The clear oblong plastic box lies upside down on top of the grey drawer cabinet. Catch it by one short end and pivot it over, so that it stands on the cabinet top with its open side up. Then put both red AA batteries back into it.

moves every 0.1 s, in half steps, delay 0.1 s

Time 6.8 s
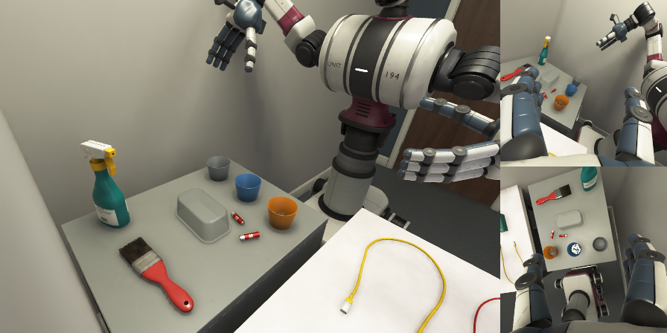C532 R488528420471590467440510579126t500425645i523574647m500574647r477574647e494468518 L570538343417509556548459577126t500576645i523426647m500426647r477426647e691520341

hold
Ri500503499r500503499
Ri500511495r500511495
Ri500517491r500517491
Ri500519489r500519489
Ri500517489r500517489
Ri500512491r500512491
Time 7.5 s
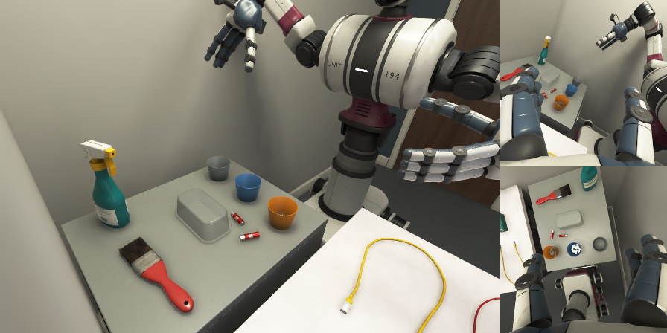C532 R488528420471590467440510579126t500425645i523591638m500574647r477591638e494468518 L571538343417509556548459577126t500576645i523426647m500426647r477426647e691520341

Ri500509493r500509493
hold
hold
R498500499
R492500493503496503500
R481502481508488507500
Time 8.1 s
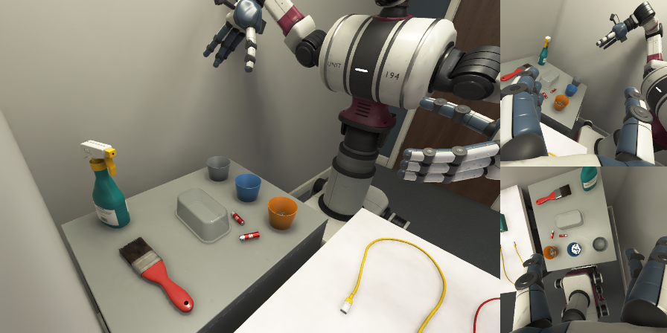C532 R488528420471590467440510579126t500424645i523603629m500574647r477603629e494468518 L571538343417509556548459577126t500576645i523426647m500426647r477426647e691520341

R470504466516482510500e489496454
R457506453521474514500e482502436
R449514440524466517500e482506419
R447522428530460517500e482510402
R448534418534454516500e481520385
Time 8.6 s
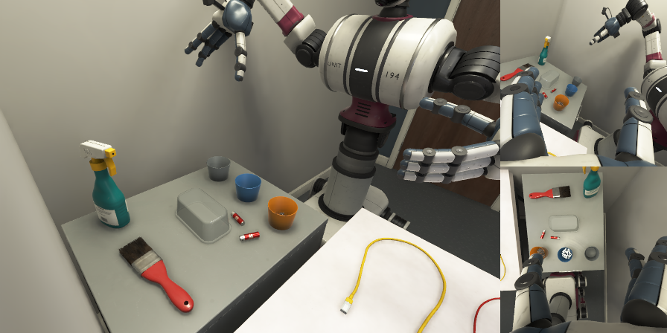C532 R481530412468591474428495569126t500424645i523603629m500574647r477603629e491468504 L571538343417509556548459578126t500576645i523426647m500426647r477426647e691521341

R452548409537448515500e480536376
R460564403540442512500e483554369
R472580401542438508500e487572370
R485596404541436504500e495582371
R500608411539436499500e506592375
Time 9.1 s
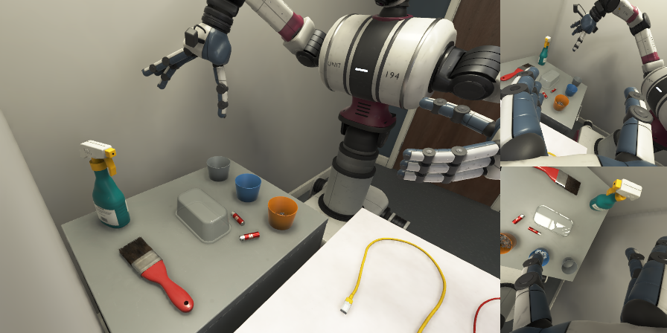C532 R468545387466594492407467516126t500424645i523603629m500574647r477603629e487479471 L570538343417509556548459578126t500576645i523426647m500426647r477426647e691520341

R514616420538438494500e512606388
R525618435536442489500e522606402
R534620451533446486500e528602415
R539612461529452485500e533594431
R541600474524458485500e532586446
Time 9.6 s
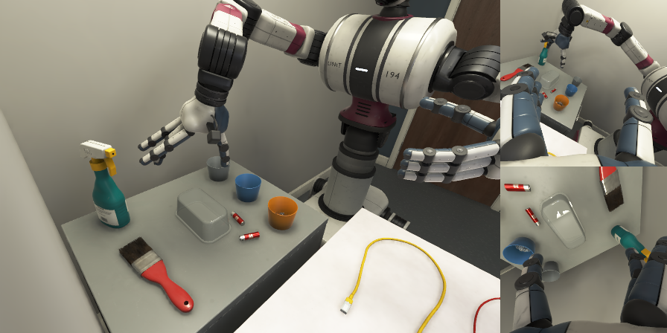C532 R471571369472596507411477460126t500424645i523603629m500574647r477603629e492506442 L571538343417509556548459578126t500576645i523426647m500426647r477426647e691520341

R540582484518466485500e529570461
R532562492513474488500e523550472
R523542495510484491500e517534483
R511522498
R503508499501498498500
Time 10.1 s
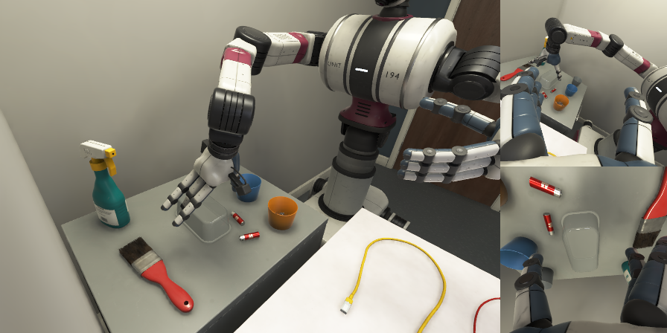C532 R481594364481597517428498431126t500424645i523603629m500574647r477603629e499523432 L571538343417509556548459578126t500576645i523426647m500426647r477426647e691520341

R500500500
hold
hold
R499510504t500507500m500493500
R498524506500498500500t500512500m500488500
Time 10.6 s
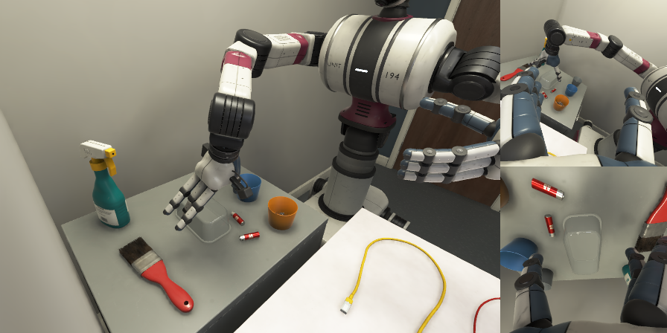C532 R482596364482597518429500429126t500424645i523603629m500574647r477603629e499524431 L571538343417509556548459577126t500576645i523426647m500426647r477426647e691521341

R498540506t500511500m500489500
R499550504501498503500t500510499m500490499
R499552504t500507499m500496499
R499546502t500506500m500496500
R500536500t500506500m500495500
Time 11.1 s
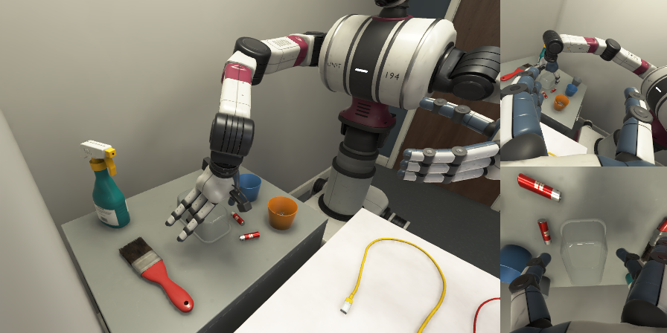C532 R482606365481596519430500429102t500439645i523603629m500558647r477603629e500529431 L570538343417509556548459577126t500576645i523426647m500426647r477426647e691521341

R500524500t500500501i500499501m500489501r500499501
R500514500t500499500i500499500m500497500r500499500
Rt500502500
Rt500504499i500501499
Rt500506500i500502498m500490500r500502498
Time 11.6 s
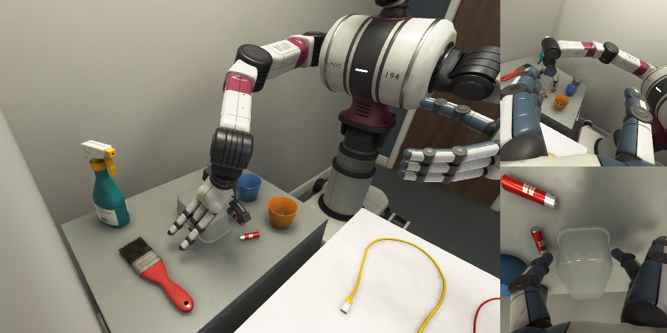C532 R482612366481596519430500429094t500441646i523600632m500552647r477600631e501533430 L570538343417509556548459577126t500576645i523426647m500426647r477426647e691521341

Rt500502500i500504497m500497500r500504496
Rt500504500m500495500
Rm500496500
Rt500504500
Rt500504500m500495500
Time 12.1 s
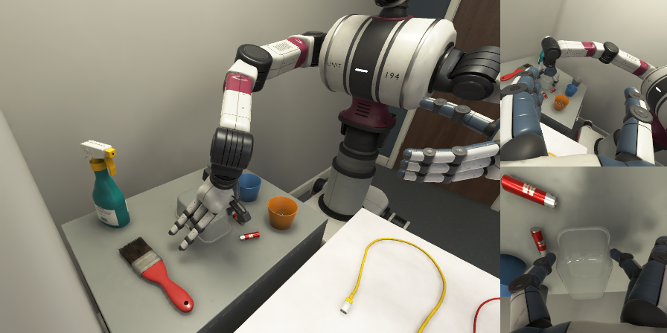C532 R482612366481596519430500428084t500446645i523602630m500548647r477598633e501533431 L571538343417509556548459577126t500576645i523426647m500426647r477426647e691521341

Rt500504500m500495500
Rt500504500m500495500
Rt500504500m500500499
Rt500502500i500498501m500496500r500503497
Ri500496503r500502499
Rt500502500i500494505m500494500r500501499
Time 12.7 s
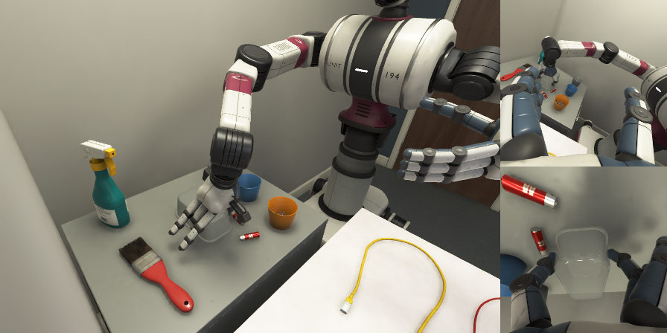C532 R482612366481596519430500429075t500450645i523601630m500543647r477598633e501533431 L570538343417509556548459577126t500576645i523426647m500426647r477426647e691521341

Rt500503500r500500499
Ri500496503r500499501
Ri500496503r500496503
hold
R500498500
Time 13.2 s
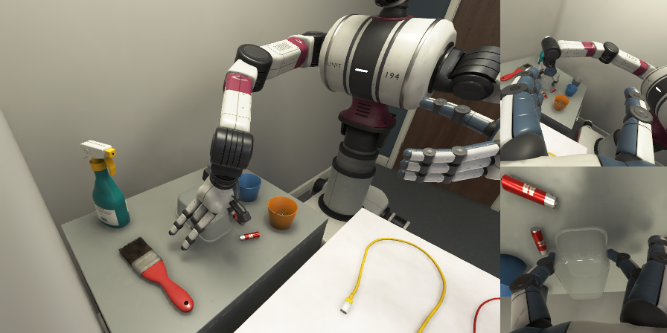C532 R482612366481596519430500429075t500450645i523595635m500543647r477597634e501533431 L571538343417509556548459577126t500576645i523426647m500426647r477426647e691521341

R500492500
R501482498499500497500i500499501r500498501
R503464497
R506448496497498497500
R510432491497498497500
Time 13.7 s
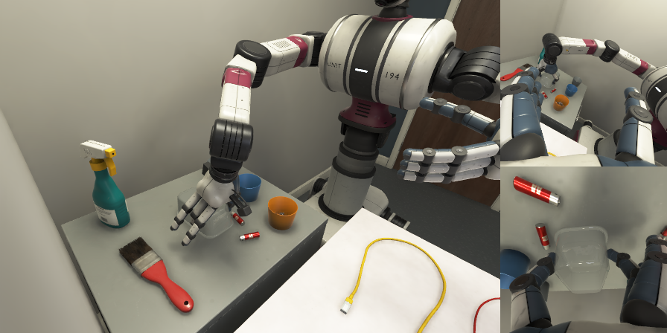C532 R482606365482597518430500428075t500450645i523593637m500543647r477592637e500530431 L570538343417509556548459577126t500576645i523426647m500426647r477426647e691521341

R512422489497500497500
R512422489497500497500
R508430494498500495500
R495458507498500495500
R480486521497500497500
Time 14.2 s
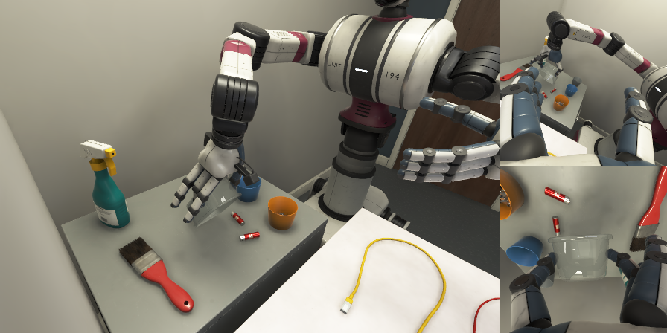C532 R485587363485598514431500428074t500450645i523593637m500542647r477592637e498520433 L571538343417509556548459577126t500576645i523426647m500426647r477426647e691520341

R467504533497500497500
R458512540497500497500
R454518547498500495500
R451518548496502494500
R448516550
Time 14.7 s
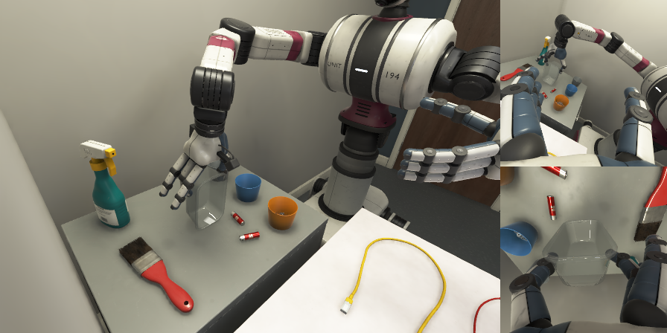C532 R476588371488599512431500428074t500450645i523593637m500542647r477592637e489518443 L571538343417509556548459577126t500576645i523426647m500426647r477426647e691520341

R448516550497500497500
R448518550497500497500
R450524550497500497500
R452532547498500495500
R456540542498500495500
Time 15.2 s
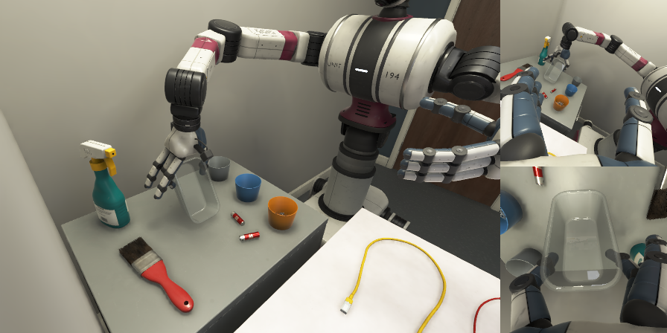C532 R462594386492599508430500428073t500451645i523593637m500541647r477592637e479520457 L571538343417509556548459577126t500576645i523426647m500426647r477426647e691520341

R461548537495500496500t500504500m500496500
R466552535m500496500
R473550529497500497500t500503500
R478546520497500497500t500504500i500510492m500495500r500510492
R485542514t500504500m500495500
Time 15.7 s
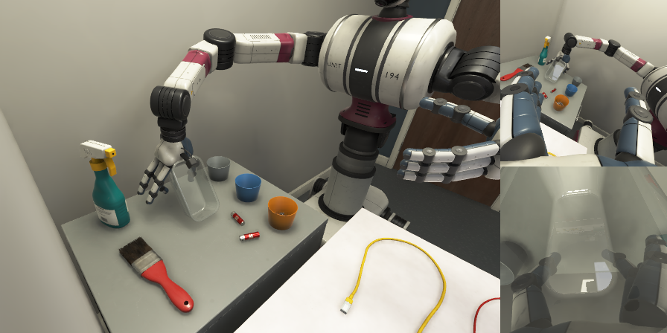C532 R452606394495600505431500428063t500455645i523593637m500536647r477593637e475526465 L570538343417509556548459577126t500576645i523426647m500426647r477426647e691521341

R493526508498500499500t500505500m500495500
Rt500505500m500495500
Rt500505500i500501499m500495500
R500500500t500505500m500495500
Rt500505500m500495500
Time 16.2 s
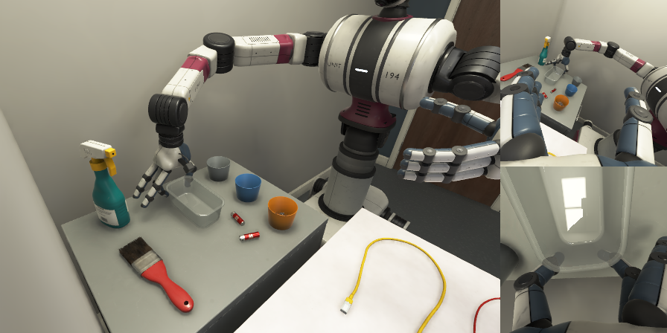C532 R451611396496600504431500428050t500461645i523603629m500529647r477602629e475529467 L571538343417509556548459577126t500576645i523426647m500426647r477426647e691521341

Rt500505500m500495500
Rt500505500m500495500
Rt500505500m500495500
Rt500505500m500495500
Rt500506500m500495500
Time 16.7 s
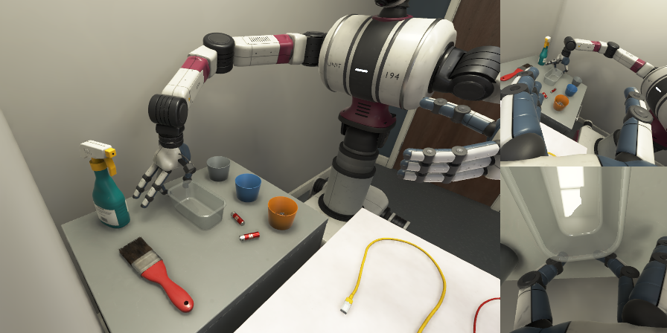C532 R451611396496600504431500428038t500466645i523603629m500522647r477602629e475529467 L571538343417509556548459577126t500576645i523426647m500426647r477426647e691521341

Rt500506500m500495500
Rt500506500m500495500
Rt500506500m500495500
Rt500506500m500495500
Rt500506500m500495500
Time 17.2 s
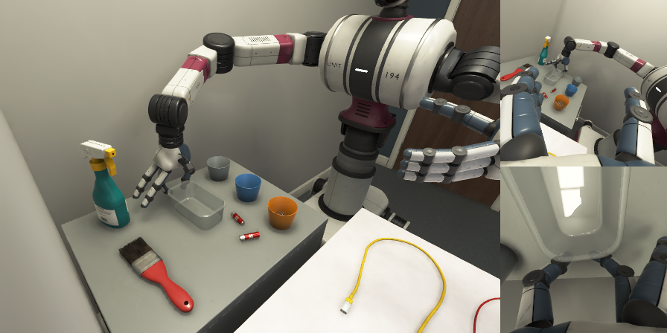C532 R451611396496600504431500428022t500475645i523603629m500515647r477602629e475529467 L571538343417509556548459577126t500576645i523426647m500426647r477426647e691521341

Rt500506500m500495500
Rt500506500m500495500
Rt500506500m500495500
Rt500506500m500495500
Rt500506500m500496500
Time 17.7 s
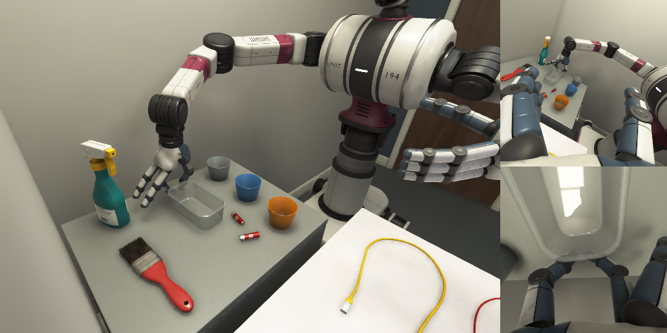C532 R451611396496600504431500428007t500483645i523603629m500508647r477602629e475529467 L571538343417509556548459577126t500576645i523426647m500426647r477426647e691521341

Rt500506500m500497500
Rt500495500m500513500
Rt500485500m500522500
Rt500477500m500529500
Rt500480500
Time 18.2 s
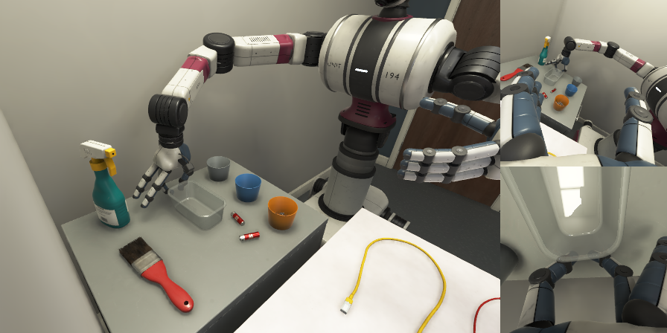C532 R451611396496600504431500428021t500480645i523603629m500518647r477602629e475529467 L571538343417509556548459577126t500576645i523426647m500426647r477426647e691521341

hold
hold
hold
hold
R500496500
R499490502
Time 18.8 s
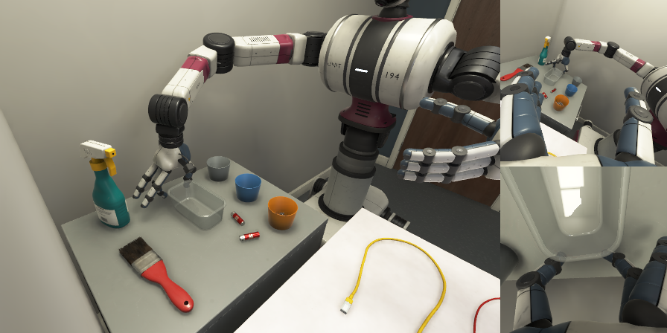C532 R451611396496600504431500428054t500463645i523603629m500535647r477602629e475529467 L571538343417509556548459577126t500576645i523426647m500426647r477426647e691521341

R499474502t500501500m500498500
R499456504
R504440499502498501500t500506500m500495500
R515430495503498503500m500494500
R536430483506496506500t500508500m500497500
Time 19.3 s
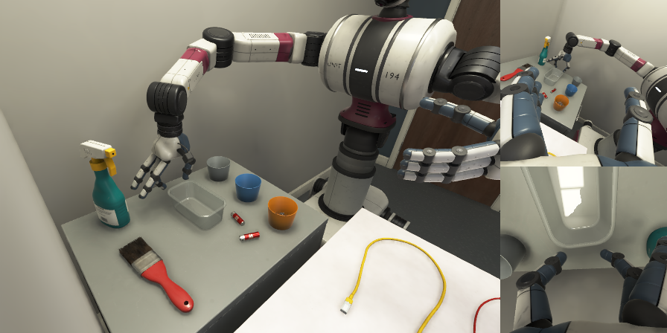C532 R451602396496600504431500428051t500464645i523603629m500533647r477602629e474524468 L570538343417509556548459577126t500576645i523426647m500426647r477426647e691521341

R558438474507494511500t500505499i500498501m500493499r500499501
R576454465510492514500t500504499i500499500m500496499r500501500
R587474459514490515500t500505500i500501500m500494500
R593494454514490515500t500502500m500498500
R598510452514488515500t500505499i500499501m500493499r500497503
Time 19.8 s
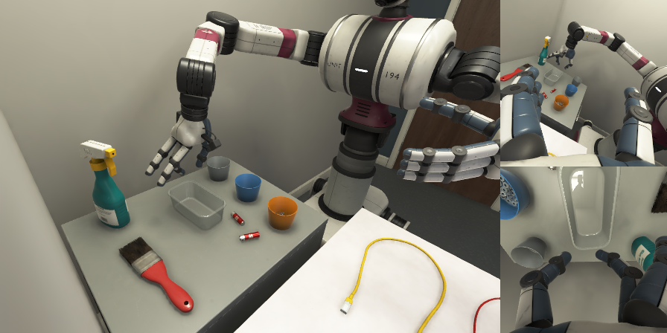C532 R467588389485598511436498424037t500472645i523601630m500526646r477603629e478514461 L570538343417509556548459577126t500576645i523426647m500426647r477426647e691520341

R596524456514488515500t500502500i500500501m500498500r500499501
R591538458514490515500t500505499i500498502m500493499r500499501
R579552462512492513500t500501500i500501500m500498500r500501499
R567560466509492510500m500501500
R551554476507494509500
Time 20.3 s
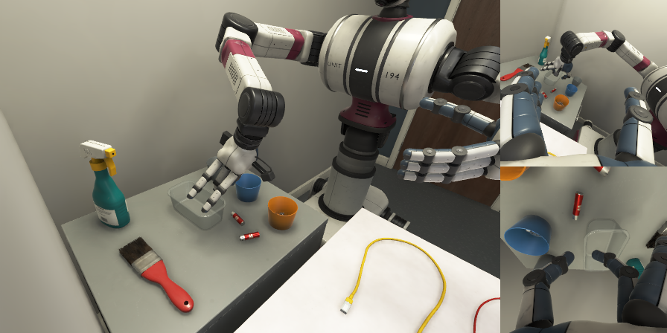C532 R491596378470593520443499418026t500476644i523602630m500520646r477602630e491516440 L571538343417509556548459577126t500576645i523426647m500426647r477426647e691521341

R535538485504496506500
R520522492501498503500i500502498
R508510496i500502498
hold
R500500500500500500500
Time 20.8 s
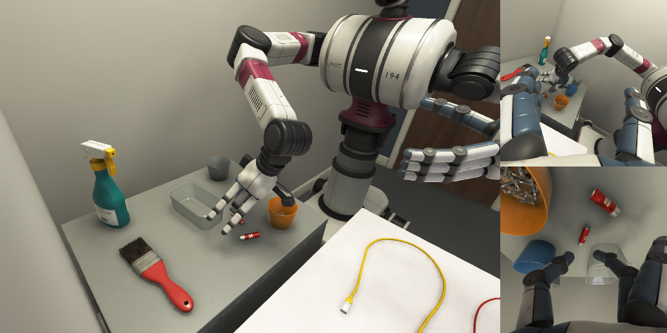C532 R499605374465591523446500416029t500476645i523601631m500522646r477601630e499522432 L571538343417509556548459578126t500576645i523426647m500426647r477426647e691521341

hold
R497506501
R496518501
R493532502
R492544504
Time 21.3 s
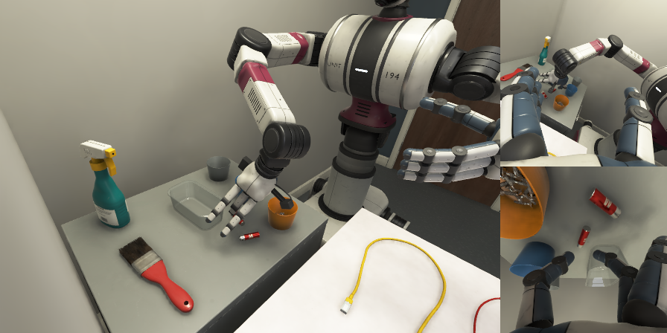C532 R498607374465591523446500416029t500476645i523601631m500522646r477601630e499523432 L571538343417509556548459577126t500576645i523426647m500426647r477426647e691520341

R494546504
R495536502
R497524501
R500516500
R500510500
